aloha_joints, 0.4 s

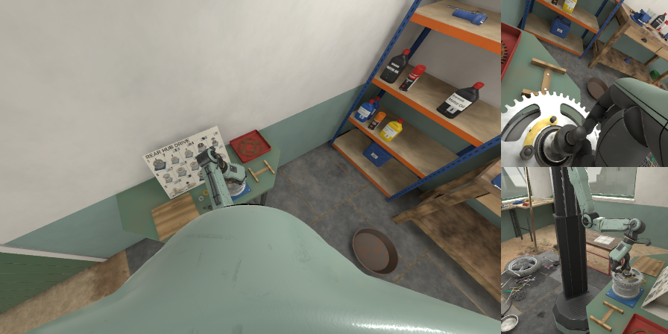R joints -19 13 88 -32 -109 99, 548 52 146, 0 9 -100, 1 -100 -9, 1, tips 22 40 129, 25 68 131, 8 53 77, -14 50 69. Torso joints 827. Base. Head -3 58. Camera 99 -3 992, 53 -3 -85, -5 -100 0
[-0.333, 0.233, 1.541, -0.565, -1.909, 1.736, 0.01, 0.022, 0.040, 0.129, 0.025, 0.068, 0.131, 0.008, 0.053, 0.077, -0.014, 0.050, 0.069, 0.827, 0.000, 0.000, 0.000, -0.055, 1.013]

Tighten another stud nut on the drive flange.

[-0.298, 0.086, 1.737, -0.526, -1.615, 1.152, 0.05, 0.022, 0.037, 0.129, 0.023, 0.073, 0.131, 0.008, 0.052, 0.085, -0.014, 0.048, 0.077, 0.827, 0.000, 0.000, 0.000, -0.054, 1.013]
